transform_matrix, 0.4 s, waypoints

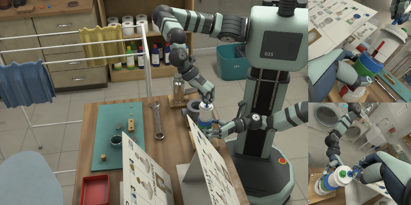R 418 -247 234, -4 9 -99, 33 94 7, 3, tips 12 31 104, 20 48 106, 5 46 104, -9 36 47. L 407 -244 92, -12 -99 -8, -99 12 -2, 52, tips 16 -8 105, 20 -73 107, 6 -72 105, -9 -37 47. Base. Camera 1326 -134 950, -74 -26 -62, -29 95 -6
right matrix: -0.943 0.331 -0.043 0.418 0.326 0.941 0.094 -0.247 0.072 0.075 -0.995 0.234; gripper: 0.003; thumb: 0.012 0.031 0.104; index: 0.020 0.048 0.106; middle: 0.005 0.046 0.104; ring: -0.009 0.036 0.047
left matrix: -0.029 -0.993 -0.116 0.407 -0.080 0.118 -0.990 -0.244 0.996 -0.020 -0.083 0.092; gripper: 0.052; thumb: 0.016 -0.008 0.105; index: 0.020 -0.073 0.107; middle: 0.006 -0.072 0.105; ring: -0.009 -0.037 0.047
base: 0.000 0.000 0.000

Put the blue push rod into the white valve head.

right matrix: -0.943 0.331 -0.044 0.419 0.326 0.941 0.095 -0.248 0.073 0.076 -0.994 0.223; gripper: 0.000; thumb: 0.013 0.037 0.102; index: 0.018 0.040 0.103; middle: 0.005 0.045 0.104
left matrix: -0.015 -0.993 -0.118 0.407 -0.093 0.119 -0.988 -0.245 0.996 -0.004 -0.094 0.083; gripper: 0.037; thumb: 0.016 -0.047 0.093; index: 0.018 -0.062 0.107; middle: 0.004 -0.049 0.099
